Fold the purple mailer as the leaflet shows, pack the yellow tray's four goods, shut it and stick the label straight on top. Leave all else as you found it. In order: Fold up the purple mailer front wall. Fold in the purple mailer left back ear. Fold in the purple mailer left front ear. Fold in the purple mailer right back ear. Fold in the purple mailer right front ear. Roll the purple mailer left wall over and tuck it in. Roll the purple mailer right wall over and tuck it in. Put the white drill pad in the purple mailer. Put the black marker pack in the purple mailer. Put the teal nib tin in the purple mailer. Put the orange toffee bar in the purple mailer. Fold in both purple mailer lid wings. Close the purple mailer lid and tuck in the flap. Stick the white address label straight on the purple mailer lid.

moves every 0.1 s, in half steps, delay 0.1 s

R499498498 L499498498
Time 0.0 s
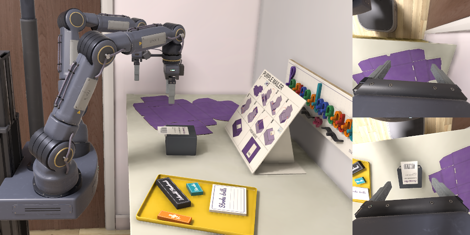C520 R501616616500600500490500600110e445562561 L460627726500600500490500600110e399559678

R499494498 L499494498
R498486496e500486500 L497484499e500486500
R497472497e499470498 L497470497e500470500
R497458497e500460500 L497458497e500460500
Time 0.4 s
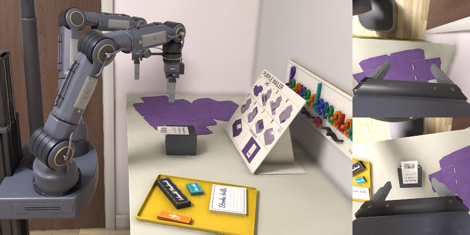C520 R501614616500600500490500600110e445562561 L460625726500600500490500600110e399558678

R499450498e501460502 L498450496e500460500
R499446498e501460502 L499446498e500458500
R497454499e501460502 L497454499e500460500
R497458497e500458500 L497458499e500458500
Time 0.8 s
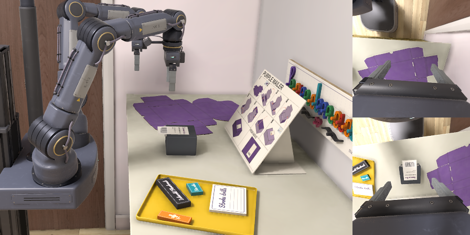C520 R501603616500600500490500600110e445553561 L460614726500600500490500600110e398550678

R498460496e500458500 L499458498e500458500
R498458496e500458500 L499456498e500458500
R497458499e500460500 L498458496e500460500
R497460499e500460500 L498460496e500460500
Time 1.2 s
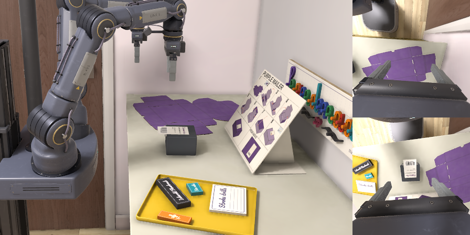C520 R501594616500600500490500600110e445544561 L460605726500600500490500600110e399541678

R499458498e500458500 L498456496e500458500
R498458496e500460500 L497456499e500458500
R498456496e500458500 L497456499e500458500
R497460497e500458500 L497460499e500458500
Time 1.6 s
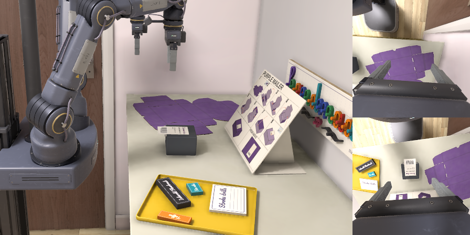C520 R501585616500600500490500600110e445535561 L460596726500600500490500600110e398532678

R497468499e501458497 L498468496e503458501
R497480499e502470499 L498480496e503470501
R498492496
hold
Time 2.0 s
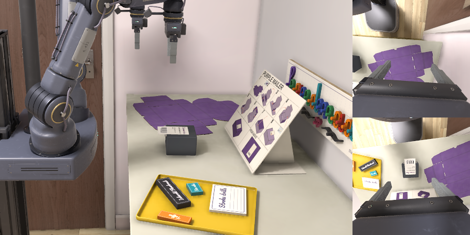C520 R500580616500600500490500600110e445526561 L460591726500600500490500600110e399523678

hold
hold
hold
R502518490500484500460 L534518489502500499460
R506540484500468500460 L572540479504500500460
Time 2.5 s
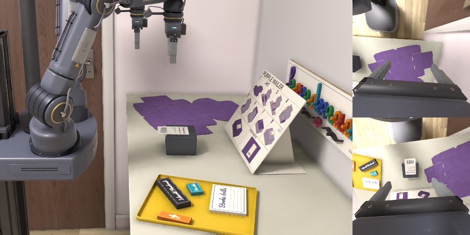C520 R500580616500600500490500600110e445526561 L460591726500600500490500600110e399523678

R508552483500462500460 L588550472505500502460
R505550482502462499500 L586548472506500499500
R504548480502462499460 L584546473506500499460
R504550480500462500460 L584548473506500499460
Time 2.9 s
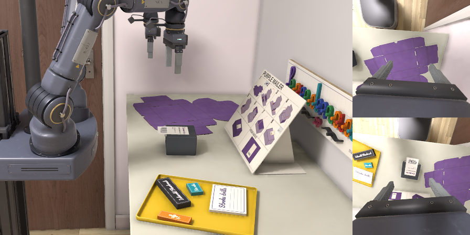C520 R502590613500600500465500594089e446527558 L478601721499600503490497599091e410526684

R506550484500462500460 L587548474505500498460
R506550484500462500460 L585548475505500498460
R505550482500462500460 L586548472506500499460
R505550482500462500469 L584548473506500499466
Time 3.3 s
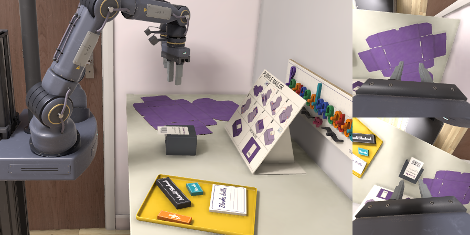C520 R504601609500600500440500580031e449528555 L496612716499600507490493599034e426531687

R507550482500462500500 L585548475504498500500
R507550482502462499500 L585548475504498500500
R505550482502462499500 L584548473506500499500
R505548482499462498500 L584548473506500499500
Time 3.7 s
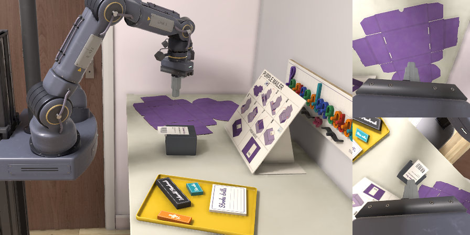C520 R506612606500600500420500560000e453530553 L516623711498599511489489599000e444541687

R506548484499462498500 L583548476505500498500
R506550484500462500500 L587550474505500498500
R505550482500462500500 L585548475506500499500
R505548482500462500500 L577544476
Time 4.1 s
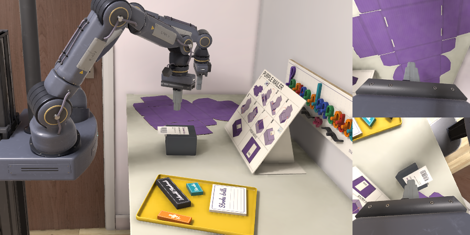C520 R507624603500600500406500534000e457532551 L535634706498599515489485598000e461554683

R505550482500462500500 L547526483504500498500
R506548484502464499500 L515506493
R504544485502466499500
R504542485500468500500
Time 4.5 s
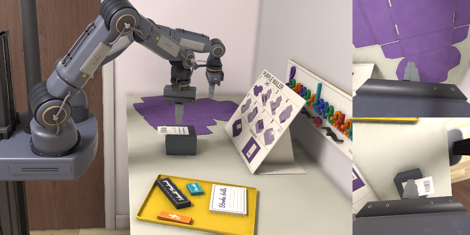C520 R509635600500600500400500506000e462536550 L546640703498598518489482598000e471566679

R502528490500478500500
R502514495500490500500
R499502498 L497498499
hold
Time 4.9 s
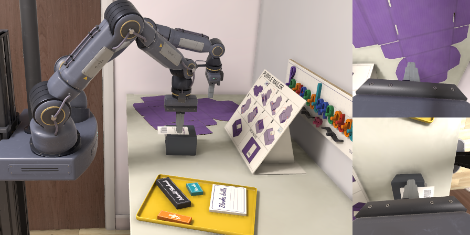C520 R510641597500600500401500490000e466539549 L546640703499598518489482598000e471565679

hold
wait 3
R497496497 L497496497
hold
hold
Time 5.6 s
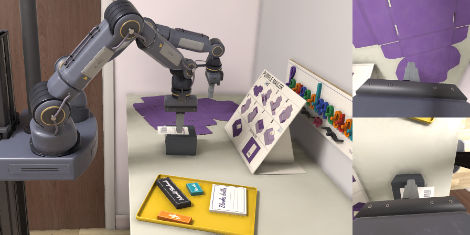C520 R510641597500600500401500490000e466539549 L545640703499598518489482598000e470565679

hold
B500501501
B501505510
B502514526
B502524544
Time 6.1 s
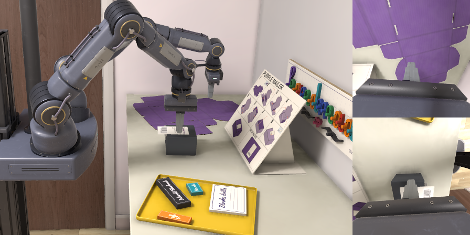C520 R510641599500600500401500489000e466539550 L544640704498598518488482598000e470565680

B502531556
B503534561
B503534560
B503531556
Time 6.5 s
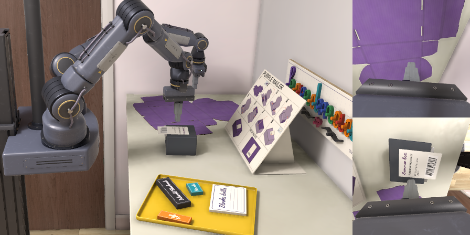C520 R508641630500600500404500474000e472539574 L526640740496598517473482595000e456565704

B502522542
B501513525
hold
hold
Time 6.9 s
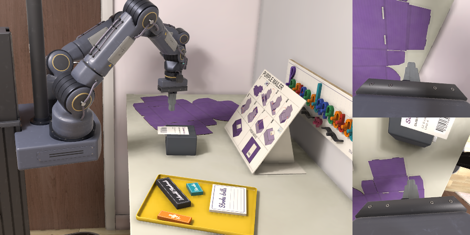C520 R502641655500600500408500461000e474539596 L506640767494599516461483591000e441565722

hold
hold
hold
hold
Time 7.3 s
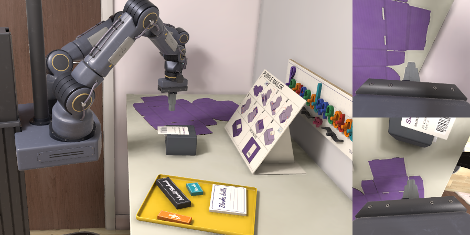C520 R503641654500600500408500461000e474539596 L506640766494598516461482591000e441565721

hold
R499534498 L497532499
R498568501 L498568501
R499584503 L498586501
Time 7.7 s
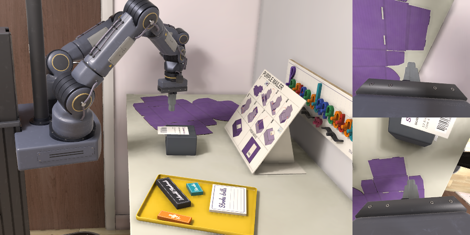C520 R502643655500600500408500461000e475540597 L506642766494598516461482591000e441566722

R501578502 L497580499
R497562499 L496564500500500500500
R497544499 L497544499
R497532499 L499528498
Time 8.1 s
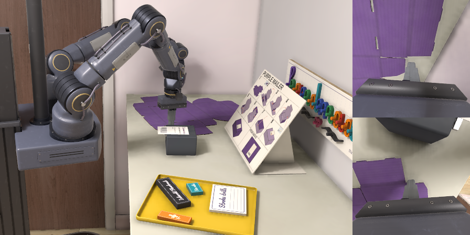C520 R503660656499600500408499461000e480547603 L505660767493598516461482591000e444574724

R498526496501498497500 L494524496
R497514493499494498500 L477514484500496500500
R495502489500492500500 L458502470500492500500
R491504480500492500500 L448502466498492501500
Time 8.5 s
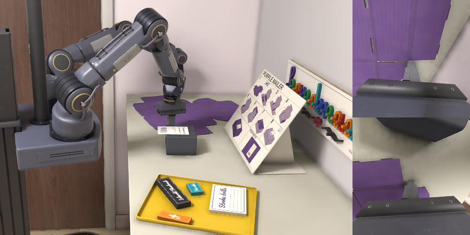C520 R502665656501600500408501460000e482549605 L504665766494598516460482590000e444574724

R488504473500490500500 L446502467498492501500
R485504472498490501500 L450502466499490503500
R485504472498492501500 L451502465499490503500
R485504472501490502500 L451502463498490501500
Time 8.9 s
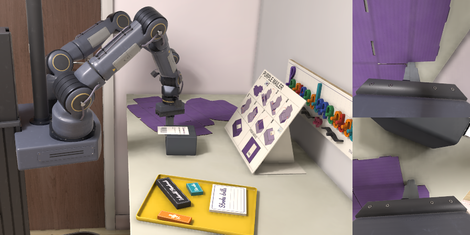C520 R501665652501600500411501454000e481548603 L494665761493598516454482587000e439564723

R485504472501490502500 L449502464498490501500
R486504473498490501500 L451502463498490501500
R489502476500492500500 L456502469498492501500
R491498475500494500500 L471498484
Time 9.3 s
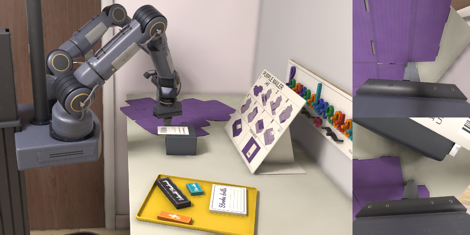C520 R498665647500600500415500448000e481546600 L484665755492598516448482584000e434556721

R491492475 L487492499499500503500
R495478485500500500500 L499476507498514501500
R497466497 L502464499496530502500
R487468506 L504468485495538502500
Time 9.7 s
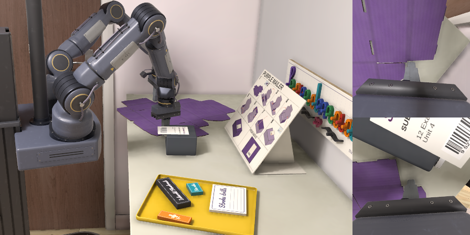C520 R497663643500600500416500446000e480544596 L481663754491598515451483585000e432554721

R477476512 L508476474495540502540
R470488516500502500500 L510488465496540500540
R466496517 L511494460496538500540
R465500516 L511498460496538502540
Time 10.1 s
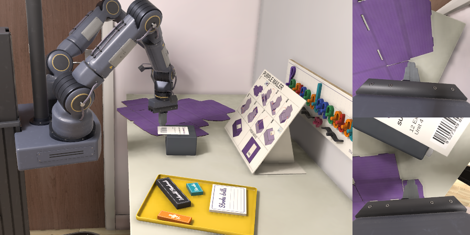C520 R493658645500600500416500446000e477541596 L483658750495599513477486596000e428551722

R466500517 L512498459496538502540
R466500517 L512498459496538500540
R464500518 L511498460494538501540
R464500518 L509500461495538502540
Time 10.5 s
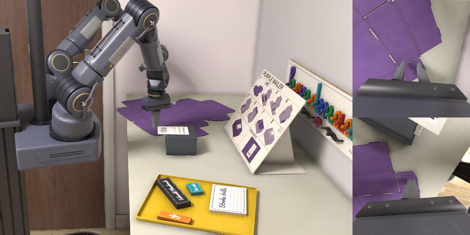C520 R486659649500600500416500446000e474540600 L486658741497599511506489599038e428550721

R464500518500502500500 L511500460496538502540
R465500516 L512498459496538500538e501506506
R465500516 L512498458496540500500
R466500517 L511498460496538502500
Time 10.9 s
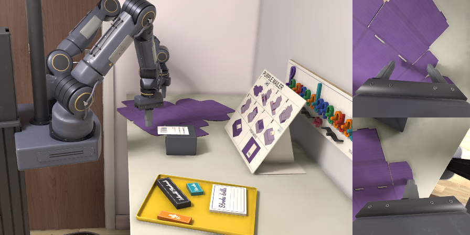C520 R478659654500600500415500447000e471539604 L489658733499600508534492594095e428550721

R464500518 L511498460496538502500
R464500518 L511498460494538501500
R466500517 L509502461494538501500
R466500517500502500500 L507512466496538502500
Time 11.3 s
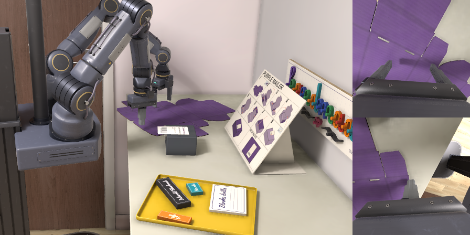C520 R471659658500600500415500447000e468539609 L491658725500600505560496580104e429551722

R464500518 L506520473496538502500
R466500517 L502522486496538500500
R466500517 L500518496496536500500
R464500518 L499522498498524501500
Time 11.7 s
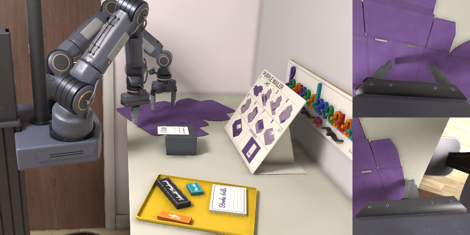C520 R464659662500600500415500448000e465539614 L493662719500600502580499560104e431555723

R467498515 L497524499
R474498511 L499518498500500500500
R484500507500502500500 L499518498
R491500504
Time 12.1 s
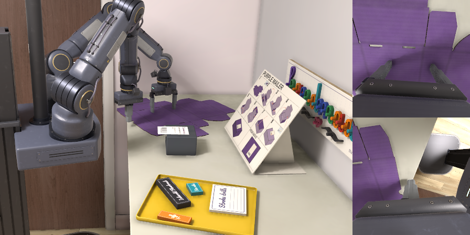C520 R457659665500600500415500448000e462539617 L493665719500600500586500551104e432557725

hold
R500500500
hold
hold
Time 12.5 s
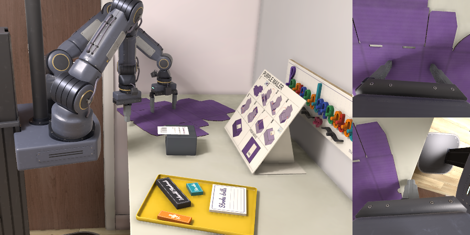C520 R456659666500600500414500449000e461539618 L493665719500600500586500551104e432557725

R499498498
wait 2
R521512504501496502500 L497522499
R538526507503494501500 L499526498
R532528508
R516520506
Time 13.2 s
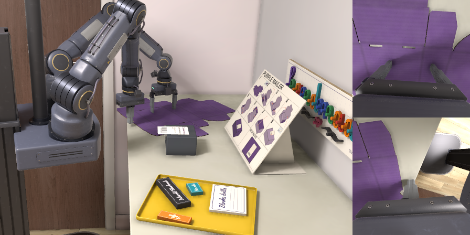C520 R459661667500600500415500447000e464542619 L493665719500600500586500551104e432557725

R515510509
R518502512501500497500
R515490509507500490500
R509480505512500482500
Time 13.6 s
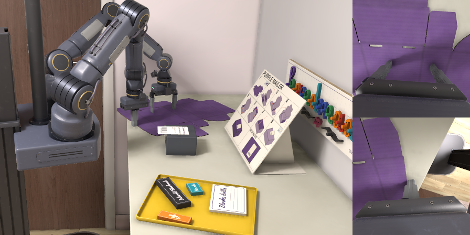C520 R463665668500600501416500446000e466544621 L493665719500600500586500551104e432558725

R510468507515500476500
R511460510514500476500
R518456516507500490500
R526456519497500508500
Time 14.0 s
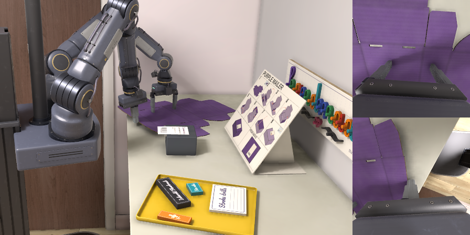C520 R465660669515599509417517447000e456537621 L493665720500600500586500551104e432558725

R535460524489500520500 L494526496
R539468529486500524500
R548478533492500517500
R554492537501502506500
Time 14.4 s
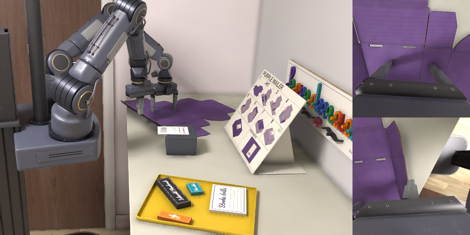C520 R471651672502600500416502446000e466540615 L493665720500600500585500552104e432558725

R558508542504508500500
R556522541504518498500
R548528533501528497500
R536524528501534497500
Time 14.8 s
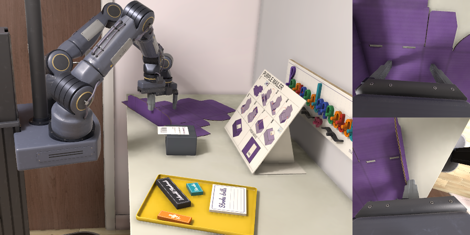C520 R481651680499600500413499451000e471546618 L493665720500600500585500552104e432558725

R521522517502536499500
R509512509502536499500
R496480500500522500500
R489450490500508500500 L492522497
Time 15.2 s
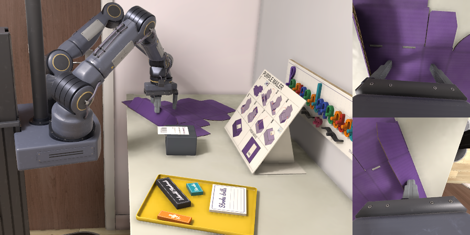C520 R487654684500600500404500471000e471550623 L493665720500600500585500552104e432558725

R499430487502502499500 L492502497
R516428486502502499500 L491482500500498500460
R543456489500508500500 L491466515500488500460
R560498493500514500540 L490464531502476499460
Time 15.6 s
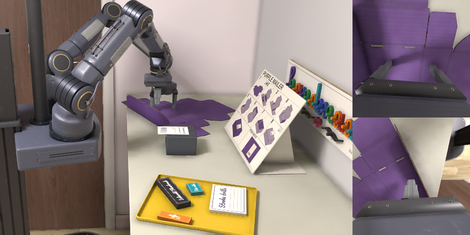C520 R487644683500600500402500478000e469544617 L493664720499600500585500552104e431557725

R555540500500518500540 L487476545502470499500
R533564505500518500540 L487488550500470500460
R520576504499516498540 L486492552500470500460
R515576504499516498540 L487492554500468500460
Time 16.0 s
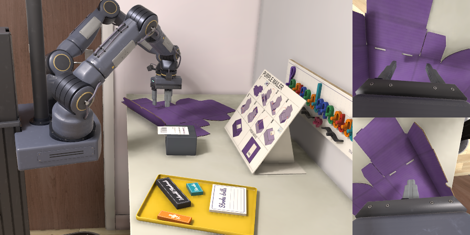C520 R498649683499600500400499490000e473550620 L490658729500600500573500568073e427554726

R508562503502518499540 L486492552500470500460
R502544499502516499540 L486494552500470500460
R498528496500510500540 L485492550500470500470
R498522496500504500540 L486492552502470499500
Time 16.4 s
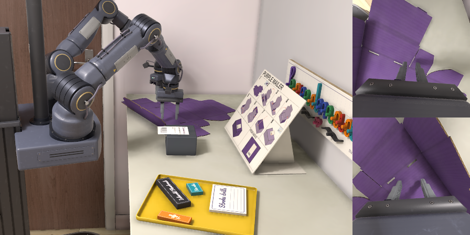C520 R500661684500600500400500502051e476557625 L488657739500600500558500582023e424554728

R499518498502500499528 L488492551502470499500
R499516498 L488494551500468500500
R497518497 L490504542500470500500
L491512533500474500500
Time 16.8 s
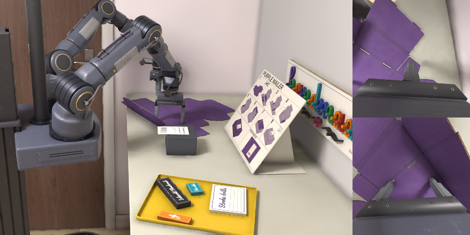C520 R501665684500600501400500504100e476558626 L485655752500600500535500594000e422555731

L496510520500484500500
L499504507500492500500
hold
L499498498
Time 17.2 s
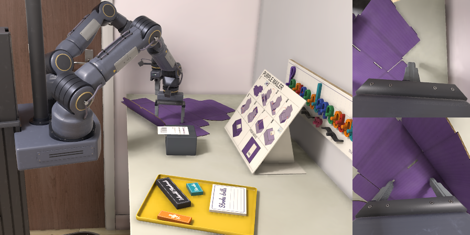C520 R501665684500600501400500504100e476558626 L484657757500600500522500598000e422557732

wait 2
L499498498
hold
R497520497500500500500 L499502498
R497524497 L497520499e501512508
R497528497 L497536497e505520511
L497536497500498500500e506518508
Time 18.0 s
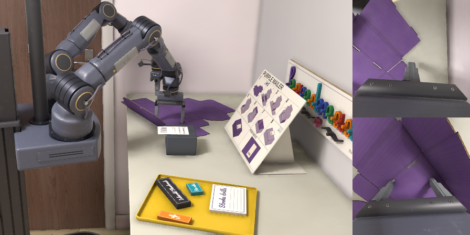C520 R501665684500600501400500504100e476558626 L484659757500600500521500598000e423558733

L498524496
L504514489502498499500
L511506484
L508498488
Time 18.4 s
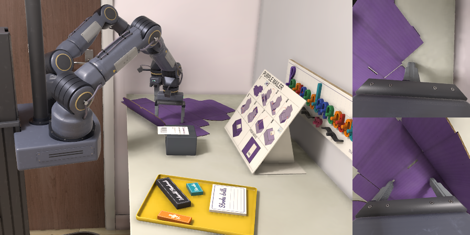C520 R501665684500600500400500504100e476559626 L483665756500600500520500598000e424561734

L504496494
L504488494
L503480492497500499500
L506470489490500493500
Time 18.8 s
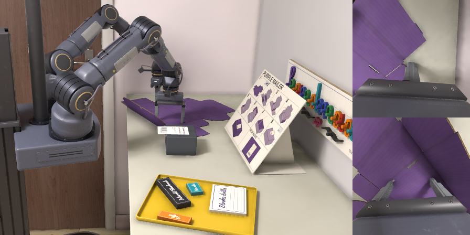C520 R501665684500600500400500504100e476559626 L484665755500600501520499598000e425560733

L509464485484500489500
L514462476483496490500
R497528497 L518460468486492493500
L524466456496484500500
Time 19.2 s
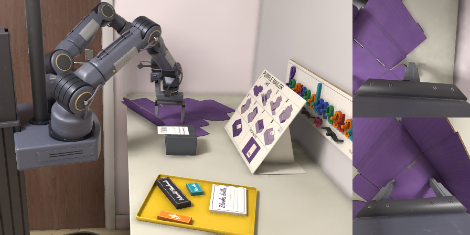C520 R501665684500600500400500504100e476559626 L485658754505600493519506598000e421558734

L529478448505476506500
L543486435511472510500
L549490443514470511500
L550496445510468507500
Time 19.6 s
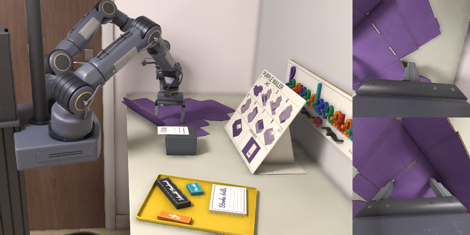C520 R501665684500600501400500505100e476559626 L491652744503600496503504600000e425554727

L547506448503466503500
L539522456500466500500
L536534462499468498500
L527542473499470498500
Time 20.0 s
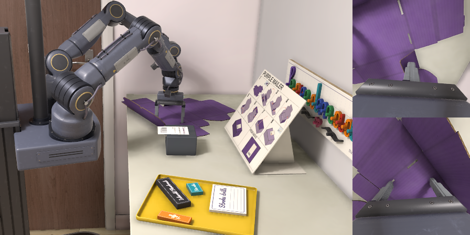C520 R501665684500600501400500505100e476559626 L501654733499600500478499597000e436556719

L520540487500470500500
L519516533500468500500
L520488574499466498500
L510480585501466497500
